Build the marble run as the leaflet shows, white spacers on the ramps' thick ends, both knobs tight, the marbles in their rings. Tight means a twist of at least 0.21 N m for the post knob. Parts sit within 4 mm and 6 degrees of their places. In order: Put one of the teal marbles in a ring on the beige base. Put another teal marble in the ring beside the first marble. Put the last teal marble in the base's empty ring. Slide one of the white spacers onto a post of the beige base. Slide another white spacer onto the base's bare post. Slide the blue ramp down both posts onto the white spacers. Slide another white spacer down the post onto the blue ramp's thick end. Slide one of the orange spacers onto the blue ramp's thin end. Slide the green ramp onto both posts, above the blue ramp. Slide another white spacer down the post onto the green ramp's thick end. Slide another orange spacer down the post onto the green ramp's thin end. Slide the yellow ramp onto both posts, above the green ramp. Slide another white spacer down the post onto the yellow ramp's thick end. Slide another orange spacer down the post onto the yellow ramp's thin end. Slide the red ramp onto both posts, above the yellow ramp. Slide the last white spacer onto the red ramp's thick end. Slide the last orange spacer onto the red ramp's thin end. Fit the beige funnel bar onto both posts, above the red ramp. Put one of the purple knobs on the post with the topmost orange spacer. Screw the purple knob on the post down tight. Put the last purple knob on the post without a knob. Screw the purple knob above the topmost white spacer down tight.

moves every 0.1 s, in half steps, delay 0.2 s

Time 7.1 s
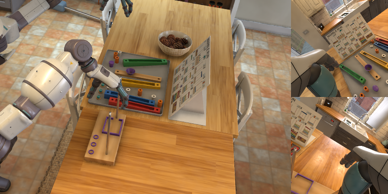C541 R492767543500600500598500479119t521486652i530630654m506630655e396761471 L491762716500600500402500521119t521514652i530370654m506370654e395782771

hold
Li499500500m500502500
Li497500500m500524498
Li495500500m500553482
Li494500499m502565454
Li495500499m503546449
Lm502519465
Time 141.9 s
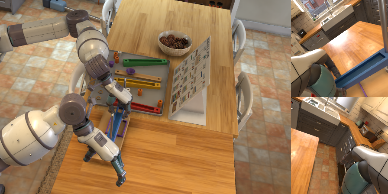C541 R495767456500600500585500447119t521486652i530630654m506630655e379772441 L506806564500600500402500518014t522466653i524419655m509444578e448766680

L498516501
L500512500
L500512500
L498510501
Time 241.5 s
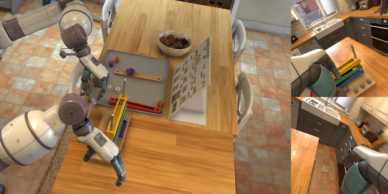C541 R495767456500600500585500447119t521486652i530630654m506630655e379772441 L477775563494598483406500533015t522468653i523417655m509447591e438749693

L547554605488516508500m500499502
L544552604488514508500
L544550602488514508500e463572590
L544550602488514508500e459566582
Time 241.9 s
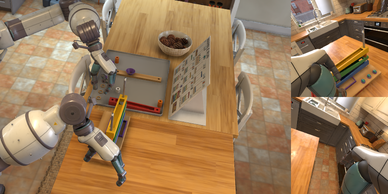C541 R495767456500600500585500447119t521486652i530630654m506630655e379772441 L486785584487596475410499543016t522468653i523417655m509446593e434766714

L544550604488514508500e460564572
L546550603490512507500e463562560
L546552601490512507500e465560552
L545550599490514507500e468554542
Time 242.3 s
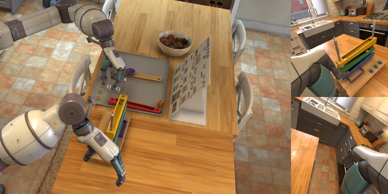C541 R495767456500600500585500447119t521486652i530630654m506630655e379772441 L496796607479593468415499553016t522468653i523417655m509446593e426779729

L544550602488514508500e469550538
L544550602488514510500e473548531
L546552601490514509500e481544520
L545550599490514507500e489538512
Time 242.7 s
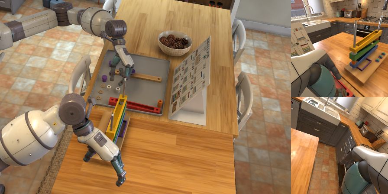C541 R495767456500600500585500447119t521486652i530630654m506630655e379772441 L503805625472589464420499560016t522468653i523417655m509446593e419790737

L540556588490514509500
L531568570490512509500
L520570542491510507500
L509560518495508505500
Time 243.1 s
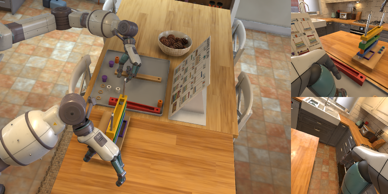C541 R495767456500600500585500447119t521486652i530630654m506630655e379772441 L511816643463584460426500568016t522468653i523417655m509446593e418799739

L503536503
L499516498501502502500
hold
hold
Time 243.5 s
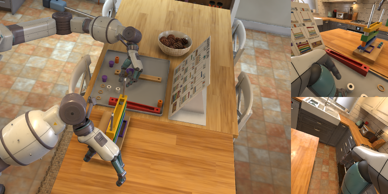C541 R495767456500600500585500447119t521486652i530630654m506630655e379772441 L512825646460582459429500570016t522468653i523417655m509446593e418804738

hold
hold
L489510491
L476520480
L471528477e487506512
